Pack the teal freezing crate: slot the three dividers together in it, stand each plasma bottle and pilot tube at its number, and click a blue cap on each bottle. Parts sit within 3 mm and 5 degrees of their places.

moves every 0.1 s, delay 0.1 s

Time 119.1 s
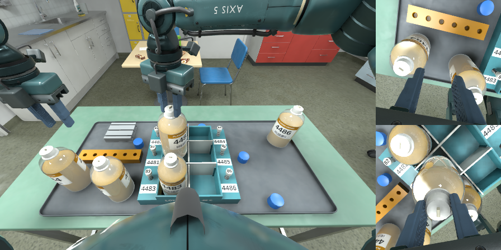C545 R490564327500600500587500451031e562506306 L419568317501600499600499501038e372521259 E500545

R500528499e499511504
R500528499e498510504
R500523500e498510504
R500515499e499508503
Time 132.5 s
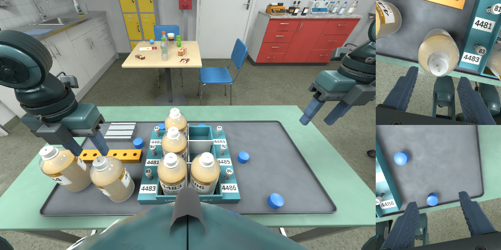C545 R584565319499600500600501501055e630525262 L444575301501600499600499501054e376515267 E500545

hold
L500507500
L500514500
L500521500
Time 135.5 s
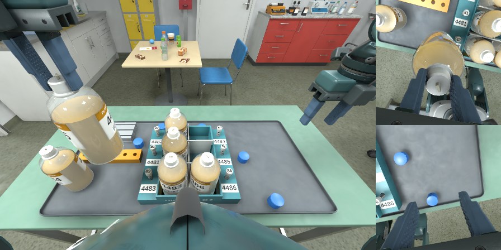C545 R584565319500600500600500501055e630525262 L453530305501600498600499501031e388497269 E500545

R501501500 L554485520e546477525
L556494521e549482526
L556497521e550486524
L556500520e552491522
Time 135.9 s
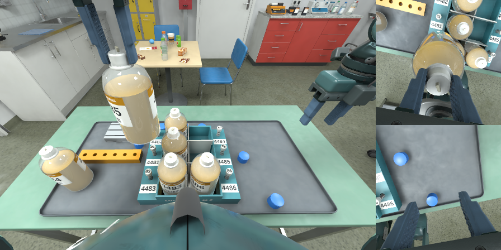C545 R584565319500600500600500501055e630525262 L476525314501600499600499501031e408486280 E500545

L556502520e554496521
L555509520e552501519
L551518519e549506518
L542531517e539512517
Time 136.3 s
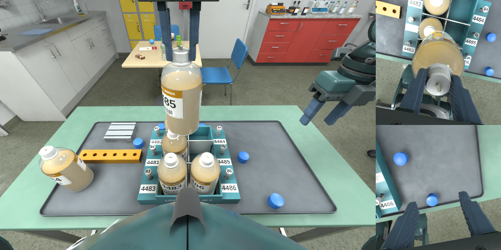C545 R584565319500600500600500501055e630525262 L501528323501600499600499501031e431484289 E500545

L531543513e527517516
L520551508e515518515
L509553504e506518514
L502546501e500515511
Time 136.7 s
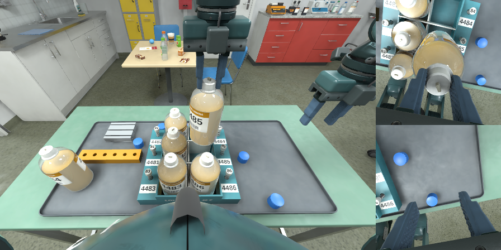C545 R584565319500600500600500501055e630525261 L513548327502600499600498501031e443490296 E500545

L498533500e499511508
L498517500e499506504
L499505500e499502502
hold
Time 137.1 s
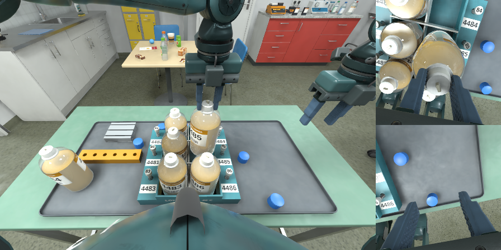C545 R584565319500600500600500501055e630524262 L514561327501600499600499501031e444496300 E500545

hold
hold
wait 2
L499497499
hold
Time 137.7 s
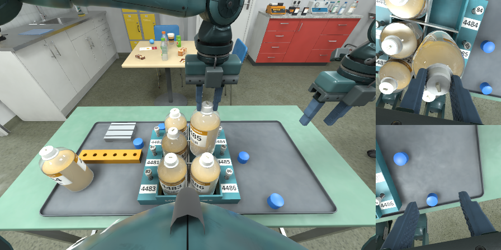C545 R584566319500600500600500501055e630525261 L513562327501600499600499501031e444496300 E500545

hold
hold
L500503499
L501510499
L501518499
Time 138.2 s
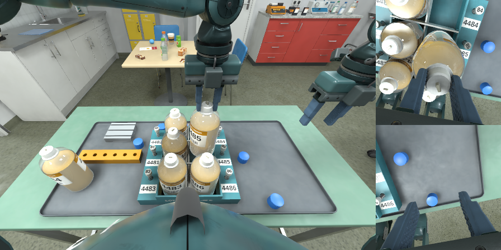C545 R584566319500600500600500501055e630525262 L513563327501600499600499502031e443496300 E500545

L501524499e502508504
L500528499e503510505
L499529499e503511506
L499527499e503511506
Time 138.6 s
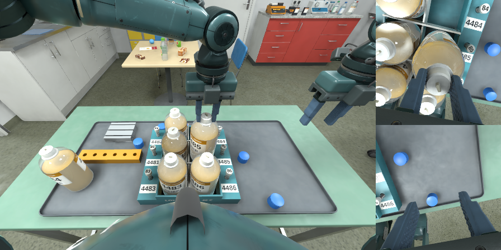C545 R584565319500600500600500501055e630524262 L514573327501600499600499502031e444500303 E500545

L500523499e503510505
L501515499e503507504
L500508500e502504502
L500503500e501501501
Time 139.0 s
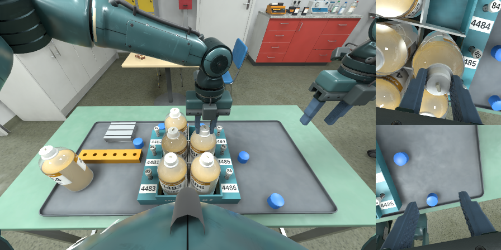C545 R584565319500600500600500501055e630524261 L514584326501600499600499502031e445505305 E500545

L500500499e501500500
L500499499
L500500499
hold
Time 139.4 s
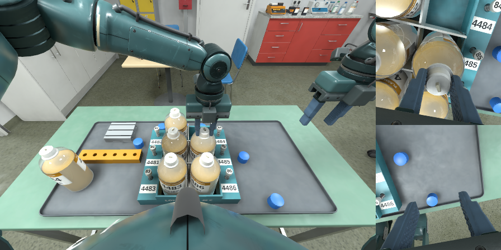C545 R584565319500600500600500501055e630525262 L514586326501600499600499501031e446505305 E500545

hold
L500501500500500500523
hold
hold
hold
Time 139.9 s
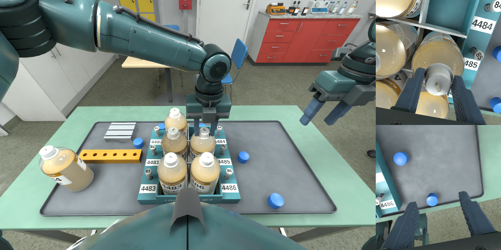C545 R584565319500600500600500501055e630525262 L514586327501600499600499502042e446506306 E500545

hold
hold
L500498500
L500490500
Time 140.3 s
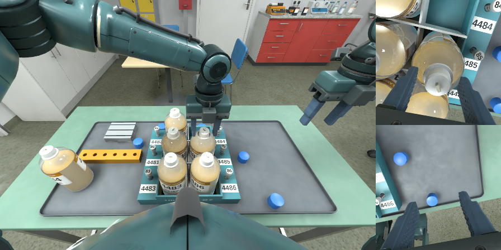C545 R584565319500600500600500501055e630525262 L514587326501600499600499502054e446506306 E500545

L499479500
L495471499
L487468498e486483491
L470473496e470482488
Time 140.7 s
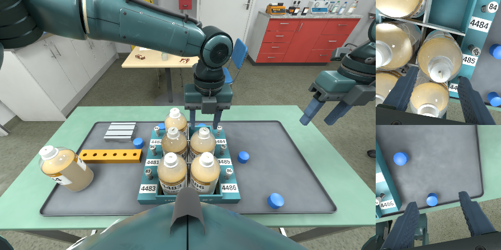C545 R584565319500600500600500501055e630525262 L512577326501600499600499502054e444502304 E500545

L452482493e454486486
L442490491e445492484
L439494491e443497481
L438497490e443501478
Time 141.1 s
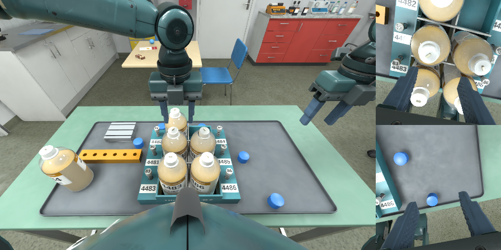C545 R584565319499600500600501501055e630525262 L491570323502600499600498502054e426496298 E500545

L438499490e445505474
L438499491e447509470
L438499491e449512466
L437499491e451516463
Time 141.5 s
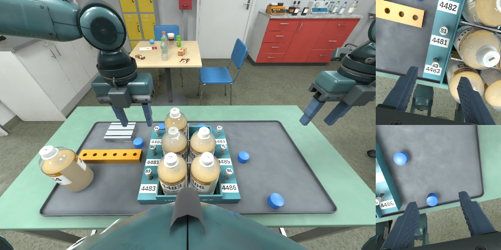C545 R584565319499600500600501501055e630525262 L465569319502600499600498501054e401498287 E500545

L437499491e454521461
L438499491e459525459
L438499490e464529458
L437499491e469533459
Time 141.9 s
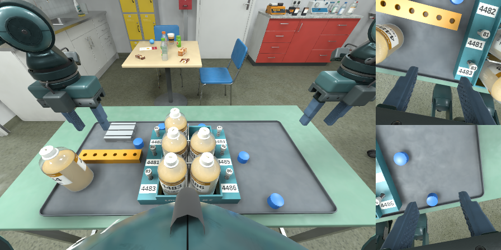C545 R584565319499600500600501501055e630524262 L438568315502600499600498501054e381507269 E500545

L437501491e474535460
L439506491
L445510492
L461515495
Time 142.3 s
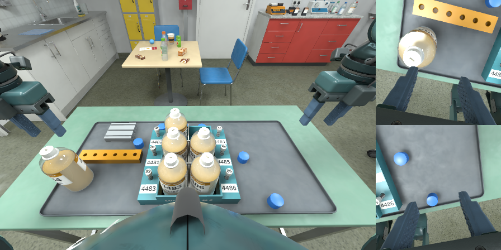C545 R584565319499600500600501501055e630525262 L412570311502600499600498501054e369523251 E500545

L478517497
L490511499
hold
hold
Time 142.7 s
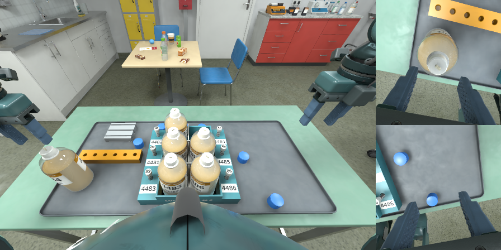C545 R584566319500600500600500501055e630525262 L403575309501600499600499501054e367532245 E500545

hold
L499507501
L499514501
L500521500
L500525500
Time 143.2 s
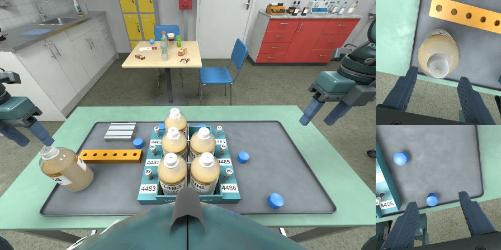C545 R584566319500600500600500501055e630525262 L403578309501600499600499501054e367532245 E500545

L500523500
L500517500
L500509500
hold
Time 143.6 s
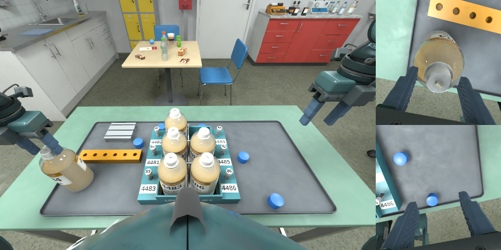C545 R584565319500600500600500501055e630525262 L403587309501600499600499501054e367534244 E500545

hold
hold
L500500500500500500460
L500500500500500500460
L500500500500500500460
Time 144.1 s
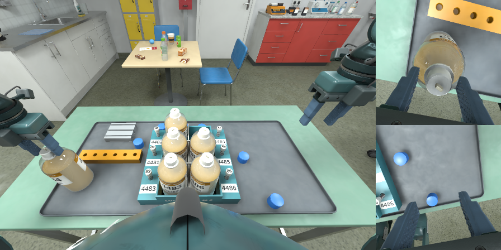C545 R584565319500600500600500501055e630525262 L403588309501600499600499501046e367534244 E500545

L500500500500500500460
L500500500500500500467
hold
L500495500
L499485500
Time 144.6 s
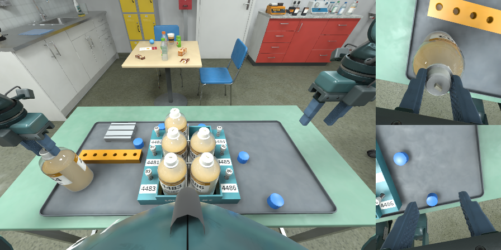C545 R584566319500600500600500501055e630525262 L403588309501600499600499501031e367534244 E500545

L500468500
L501451500
L501439501
L500435501
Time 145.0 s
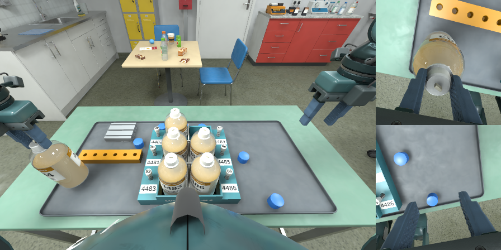C545 R584565319500600500600500501055e630525262 L403577309501600498600499501031e367532245 E500545

L501436501
L503436501
L510439503
L519442507e515463518
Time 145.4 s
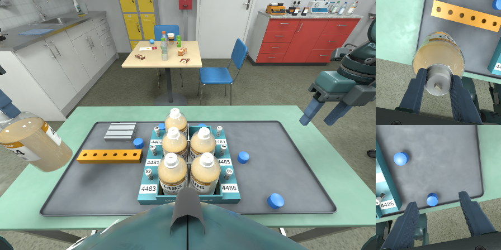C545 R584565319500600500600500501055e630525262 L403549310501600498600499501031e369523250 E500545

L531450512e520458519
L542461516e525458522
L551475519e528464526
L555487521e530470528
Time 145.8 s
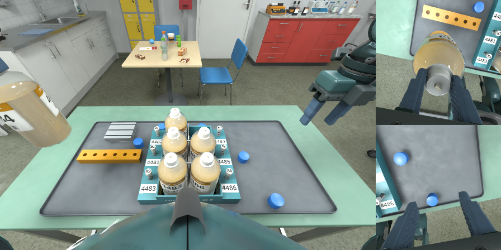C545 R584565319500600500600500501055e630524262 L416528315501600499600499501031e378505259 E500545

L557495521e532475529
L558498521e535478529
L558498522e539480530
L557498522e542483529
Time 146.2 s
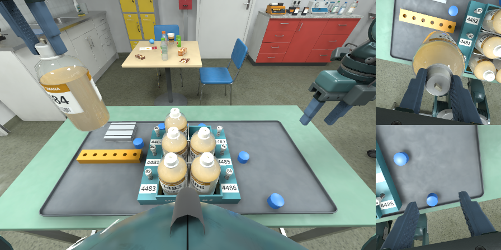C545 R584565319500600500600500501055e630524262 L440525324501600499600499501031e392494272 E500545

L557499522e545487528
L557499521e548490527
L557498521e551493525
L557498522e554496523
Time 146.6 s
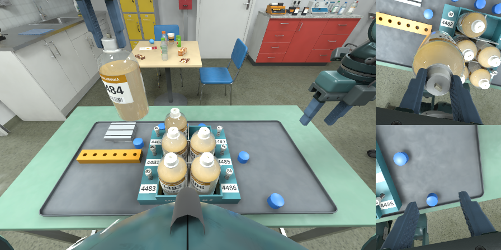C545 R584565319500600500600500501055e630524262 L465525334501600498600499501031e411488284 E500545

L557499522e557501521
L557500522e560505518
L555507521e560511516
L552517520e556518513
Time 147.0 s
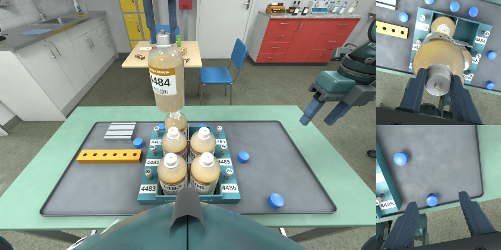C545 R584565319500600500600500501055e630525261 L491526343501600498600499501031e436488294 E500545

L543530517e545522512
L532543514e528523512
L520551510e511522512
L509554505e499520512
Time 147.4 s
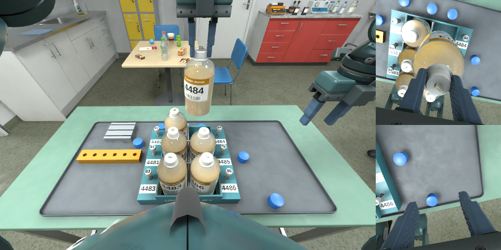C545 R584565319500600500600500501055e630524262 L510539350501600499600499501031e455497300 E500545

L501547502e493516509
L498533501e494511506
L498517500e497506504
L499505499e498502501
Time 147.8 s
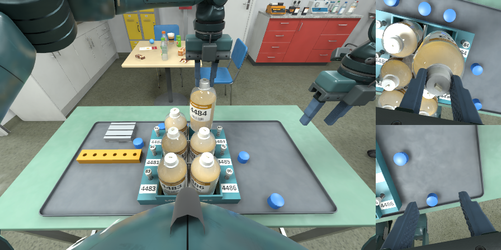C545 R584565319500600500600500501055e630524261 L513560351501600499600499501031e454504304 E500545

Le499500500
hold
hold
L499503500
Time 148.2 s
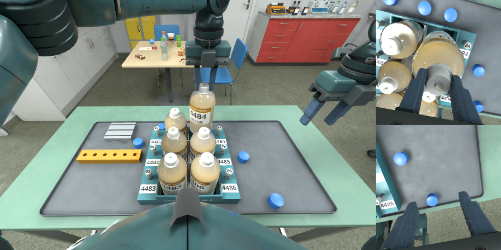C545 R584565319500600500600500501055e630525261 L513562351501600499600499501031e454505304 E500545

L499510500
L500518499
L500523499e499508504
L500527499e499509504
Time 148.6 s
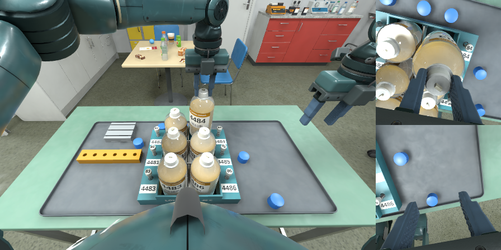C545 R584565319500600500600500501055e630524261 L513569351501600499600499501031e453507305 E500545

L500528499e500511505
L500527499e500512505
L500523499e501511504
L500515499e501507503
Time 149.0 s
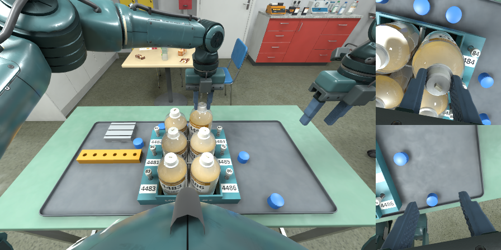C545 R584565319500600500600500501055e630524261 L513582351501600499600499502031e453512308 E500545

L500508499e501504502
L500503499e501500500
L500500499
L500499500
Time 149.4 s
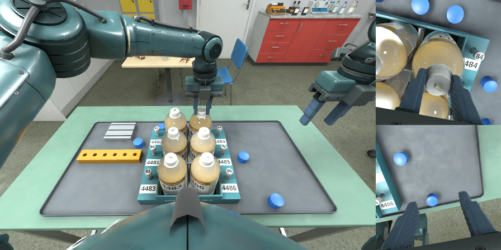C545 R584565319500600500600500501055e630524261 L513586351501600499600499502031e453514308 E500545

L500499500
hold
hold
L500501499500500500523
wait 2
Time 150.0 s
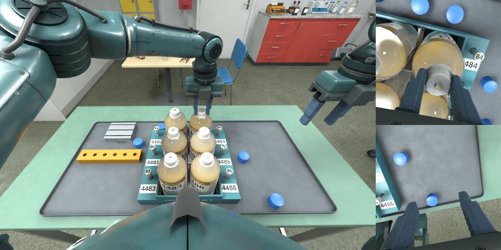C545 R584565319500600500600500501055e630524262 L513587351501600499600499502034e453514308 E500545

hold
hold
hold
R497501501 L500496500
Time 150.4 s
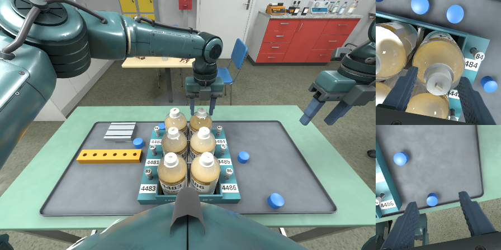C545 R584565319500600500600500501055e630524262 L513587351501600499600499502054e453514309 E500545

R492503504 L500487500
R485513507 L499477500
R479529510e493497516 L496470499
R474542512 L485469495
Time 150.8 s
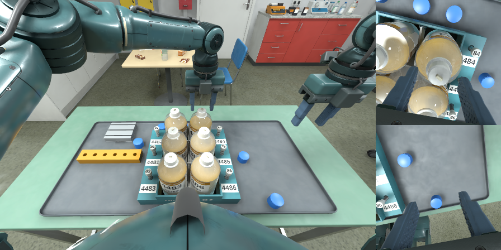C545 R580570321500600500600500501055e629524265 L513580351501600499600499502054e452512308 E500545

R472548514501500500500 L470473489
R470551514 L456480485e455477490
R470552514 L449487483e449480486
R472551513 L447491482e447486484
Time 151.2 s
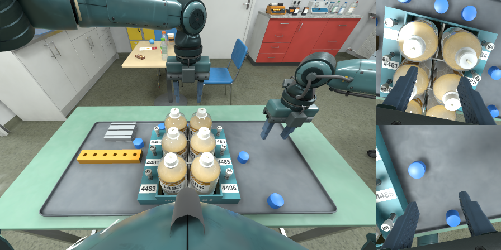C545 R567591327500600500600500501055e623526276 L498569346501600499600499502054e439504305 E500545

R475550512 L446493481e448490481
R480543510 L446494481e449494478
R488533506 L445495481e450498476
R494519503 L445494481e452500473
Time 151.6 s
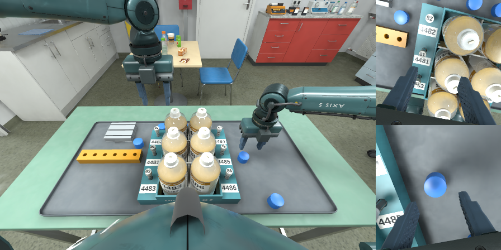C545 R558611332500600500600500501055e615532289 L475566338502600499600498501054e417498296 E500545

R498508501 L446494481e454503470
L446494481e456507468
L446495481e458510465
L445495481e461514464
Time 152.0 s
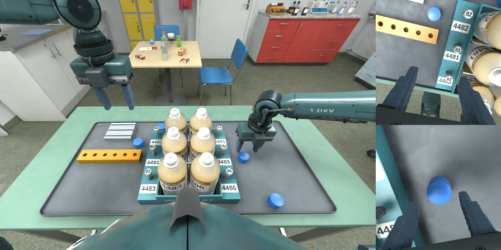C545 R557615333500600500600500501055e613534291 L451563329502600499600498501054e396500283 E500545

L445496482e464518463
L447499482e467522464
L450505482e471525465
L460510486
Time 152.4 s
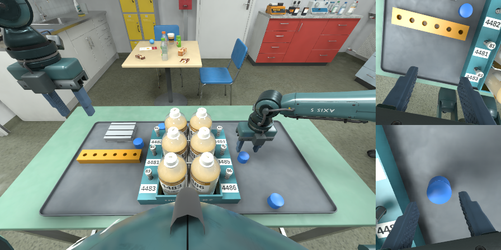C545 R557614333500600500600500501055e613534290 L429562321502600499600498501054e380508267 E500545

L475514492
L488512497
L496507499
hold
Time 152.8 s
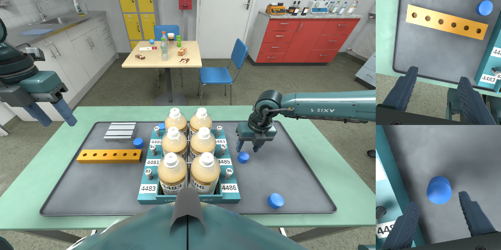C545 R557614333500600500600500501055e613534290 L419567318502600499600499501054e373516258 E500545

hold
hold
R500506500
R501513500
R501520500
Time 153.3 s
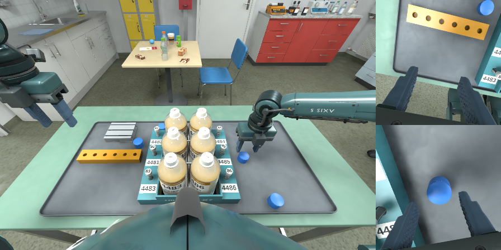C545 R557615333500600500600500501055e613534291 L419567318501600499600499501054e373516258 E500545

R501523500
R500521500
R500516500
R500508500
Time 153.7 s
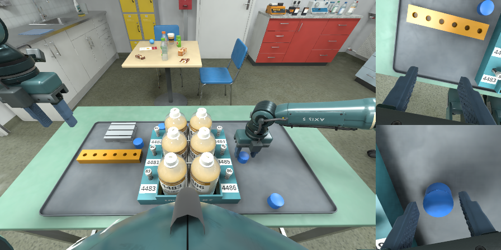C545 R557624333500600500600500501055e612538292 L419567318501600499600499501054e373516258 E500545

hold
hold
R500500500500500500460
R500500500500500500460
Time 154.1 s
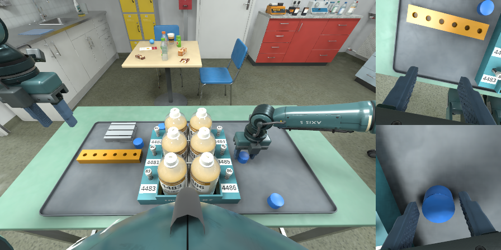C545 R557626333500600500600500501055e611539292 L419567318501600499600499501054e373516258 E500545

R500500500500500500460
R500500500500500500460
R500500500500500500490
R500500500500500500490
R500498500500500500490
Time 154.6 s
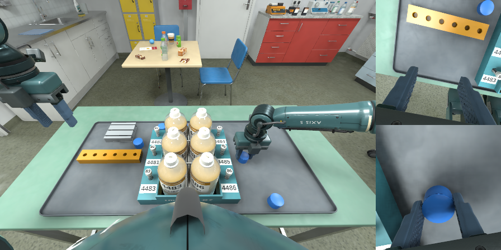C545 R557626333500600500600500501039e611540292 L419567318501600499600499501054e373516258 E500545

R500490501
R500479501
R499463500e504480495
R498451499
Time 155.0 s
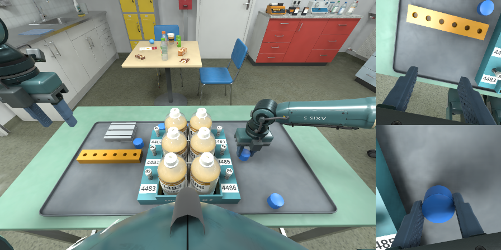C545 R557620333500600500600500501039e612537291 L419567318501600499600499501054e373516258 E500545

R490445498
R480446497
R469451496
R461456496
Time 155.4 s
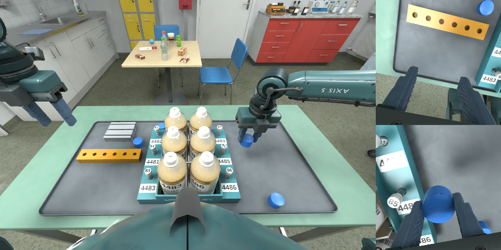C545 R551596332500600501600500501039e612527290 L419567318501600499600499501054e373516258 E500545

R457459495e473476517
R456460494e470475516
R456460494e469476514 L500500500
R456462495
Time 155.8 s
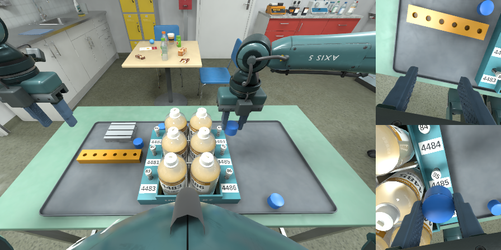C545 R532578329500600500600500501039e601517297 L419567318501600499600499501054e373516259 E500545

R459467495
R465477495
R477493497
R487506499
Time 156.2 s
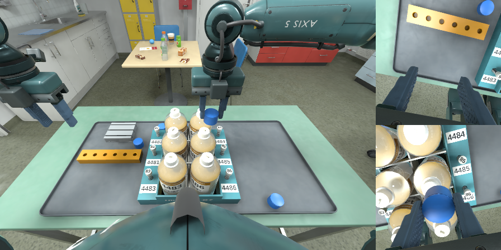C545 R516566327501600500600499501039e588510302 L419567318501600499600499501054e373516259 E500545

R495508500
hold
hold
hold
R500507500
